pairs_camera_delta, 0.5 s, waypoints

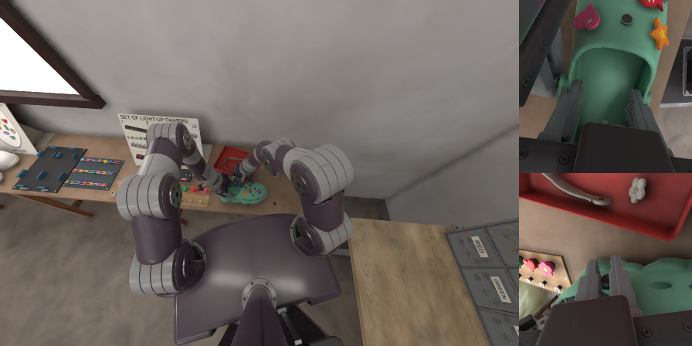R -126 33 920, -47 40 78, 88 26 40, 14. L -139 90 889, 44 42 80, 4 87 -48, 50. Base. Head -13 61. Camera 890, 0 -48 -87

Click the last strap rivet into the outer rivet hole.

R: position x=+0 y=+8 z=-4 rotation rx=-0.9 ry=-0.5 rz=-0.4 grip=-14 | L: position x=+1 y=-5 z=+5 rotation rx=+0.0 ry=-0.7 rz=-0.2 grip=+2 | base forward=+0 left=+0 turn_left=+0.0
